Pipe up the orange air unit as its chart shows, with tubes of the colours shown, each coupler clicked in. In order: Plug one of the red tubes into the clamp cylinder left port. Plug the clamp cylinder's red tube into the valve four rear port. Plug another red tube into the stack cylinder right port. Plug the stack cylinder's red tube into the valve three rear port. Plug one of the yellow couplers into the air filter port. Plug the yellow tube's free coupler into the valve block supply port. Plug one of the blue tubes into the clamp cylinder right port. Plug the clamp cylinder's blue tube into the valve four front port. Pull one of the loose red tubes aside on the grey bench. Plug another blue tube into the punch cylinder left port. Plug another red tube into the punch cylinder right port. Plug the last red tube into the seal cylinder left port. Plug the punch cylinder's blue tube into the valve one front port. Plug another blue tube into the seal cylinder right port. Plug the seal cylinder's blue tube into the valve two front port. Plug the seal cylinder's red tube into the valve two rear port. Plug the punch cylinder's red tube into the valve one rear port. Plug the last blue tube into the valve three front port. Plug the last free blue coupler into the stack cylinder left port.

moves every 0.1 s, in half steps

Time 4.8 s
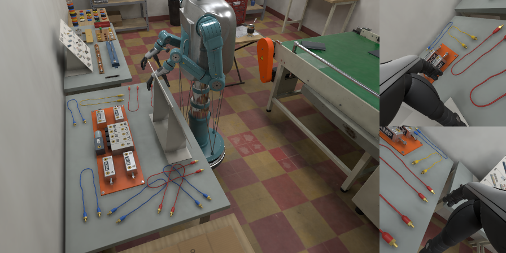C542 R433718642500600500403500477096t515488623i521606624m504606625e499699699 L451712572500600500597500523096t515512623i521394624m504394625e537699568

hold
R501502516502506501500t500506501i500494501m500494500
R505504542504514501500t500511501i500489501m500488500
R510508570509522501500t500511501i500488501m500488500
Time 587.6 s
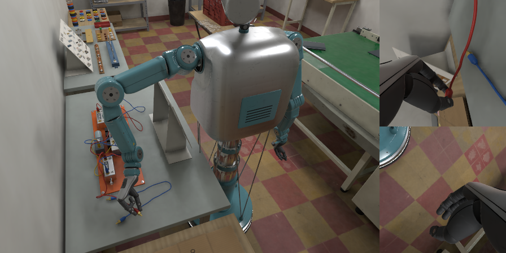C542 R649809516545570445484567572025t515527624i521567625m504567626e625689508 L444733381549573453562509578003t512467625i517444626m506455563e424630437

hold
hold
hold
hold
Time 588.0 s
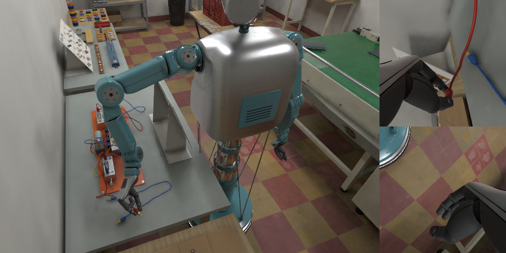C542 R649809516545570445484567572025t515527624i521567625m504567626e625689508 L444733381549573453562509578003t512467625i517444626m506455563e424630437

hold
hold
hold
hold
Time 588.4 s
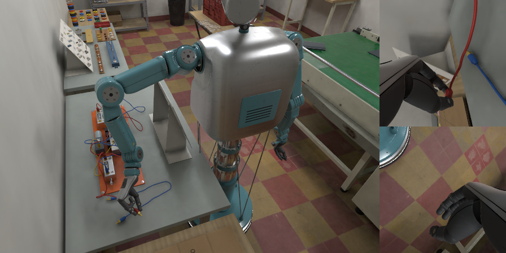C542 R649809516545570445484567572025t515527624i521567625m504567626e625689508 L444733381549573453562509578003t512467625i517444626m506455563e424630437

hold
hold
hold
hold
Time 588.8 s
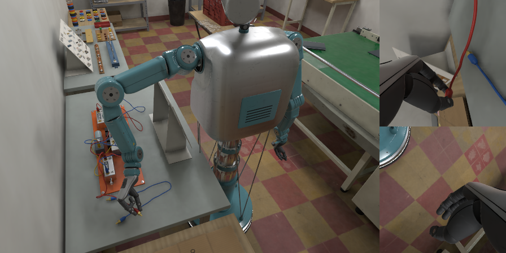C542 R649809516545570445484567572025t515527624i521567625m504567626e625689508 L444733381549573453562509578003t512467625i517444626m506455563e424630437

hold
hold
hold
hold
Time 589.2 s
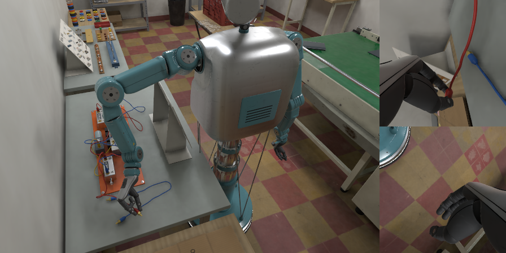C542 R649809516545570445484567572025t515527624i521567625m504567626e625689508 L444733381549573453562509578003t512467625i517444626m506455563e424630437

hold
hold
hold
hold
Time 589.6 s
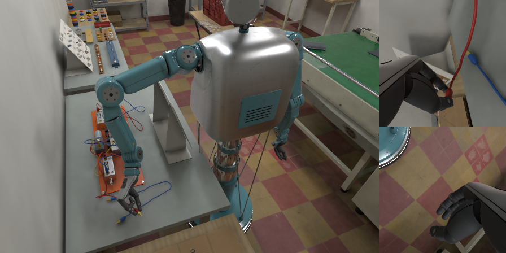C542 R649809516545570445484567572025t515527624i521567625m504567626e625689508 L444733381549573453562509578003t512467625i517444626m506455563e424630437

hold
hold
hold
hold
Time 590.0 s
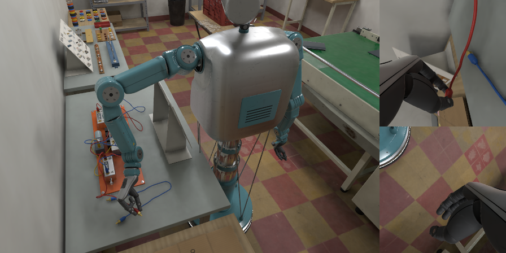C542 R649809516545570445484567572025t515527624i521567625m504567626e625689508 L444733381549573453562509578003t512467625i517444626m506455563e424630437

hold
hold
hold
hold
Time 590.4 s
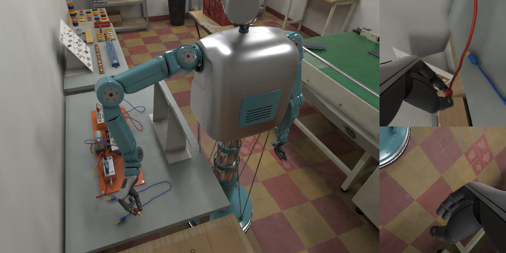C542 R649809516545570445484567572025t515527624i521567625m504567626e625689508 L444733381549573453562509578003t512467625i517444626m506455563e424630437

hold
hold
hold
hold
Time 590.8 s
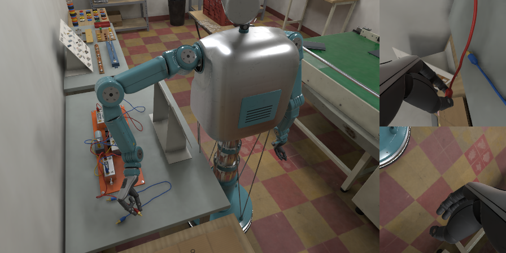C542 R649809516545570445484567572025t515527624i521567625m504567626e625689508 L444733381549573453562509578003t512467625i517444626m506455563e424630437

hold
hold
hold
hold
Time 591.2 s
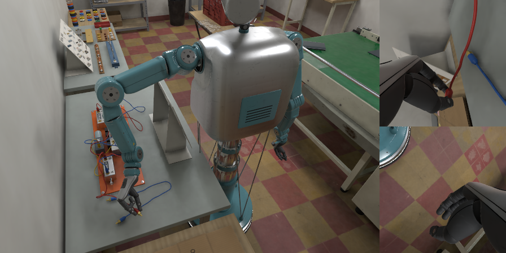C542 R649809516545570445484567572025t515527624i521567625m504567626e625689508 L444733381549573453562509578003t512467625i517444626m506455563e424630437

hold
Lt503490497i501508497
hold
hold
